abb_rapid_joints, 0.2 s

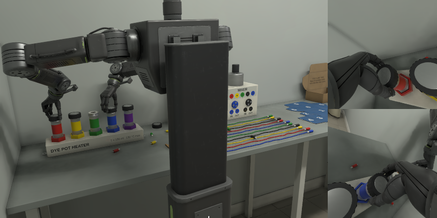R joints 74 -7 -90 45 113 -71 -81, 488 146 179, 0 0 -100, -57 82 0, 62, tips 13 2 105, 20 76 106, 5 77 106, -8 33 55, -18 32 50. L joints 78 75 -103 108 39 -58 85, 502 411 178, 0 0 -100, -86 -52 0, 62, tips 13 -2 104, 20 -77 105, 5 -77 105, -8 -34 55, -18 -33 50. Torso joints 897. Base. Camera -825 452 528, 88 -40 -27, -43 -90 -4
T_ROB_R: MoveAbsJ [73.6,-7.3,-89.6,45.4,113.5,-70.7,-80.6], vmax, fine, tool0;
T_ROB_R: g_MoveTo 61.7;
T_ROB_R: Set_thumb [13.2,2.4,104.9];
T_ROB_R: Set_index [20.0,76.4,105.6];
T_ROB_R: Set_middle [4.8,77.0,105.6];
T_ROB_R: Set_ring [-7.9,33.3,55.1];
T_ROB_R: Set_little [-17.5,32.3,50.3];
T_ROB_L: MoveAbsJ [78.3,75.2,-102.8,107.7,38.8,-58.3,84.8], vmax, fine, tool0;
T_ROB_L: g_MoveTo 62.1;
T_ROB_L: Set_thumb [12.7,-2.1,104.4];
T_ROB_L: Set_index [20.1,-77.0,105.2];
T_ROB_L: Set_middle [4.9,-76.6,105.3];
T_ROB_L: Set_ring [-8.1,-33.7,55.3];
T_ROB_L: Set_little [-18.0,-32.9,49.9];
Set_torso [897.4];
Set_base [0.0,0.0,0.0];

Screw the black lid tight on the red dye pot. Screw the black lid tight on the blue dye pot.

T_ROB_R: MoveAbsJ [73.6,-5.9,-89.9,48.2,112.9,-68.5,-77.0], vmax, fine, tool0;
T_ROB_R: g_MoveTo 53.1;
T_ROB_R: Set_thumb [12.2,8.4,104.9];
T_ROB_R: Set_index [20.0,69.4,105.6];
T_ROB_R: Set_middle [5.8,69.5,105.6];
T_ROB_R: Set_little [-17.3,32.3,50.4];
T_ROB_L: MoveAbsJ [78.5,76.1,-102.9,108.0,39.2,-56.5,82.1], vmax, fine, tool0;
T_ROB_L: g_MoveTo 50.8;
T_ROB_L: Set_thumb [12.7,-10.1,104.5];
T_ROB_L: Set_index [20.1,-68.5,105.2];
T_ROB_L: Set_middle [4.9,-68.6,105.3];
T_ROB_L: Set_ring [-8.1,-33.8,54.9];
T_ROB_L: Set_little [-17.8,-33.0,50.0];
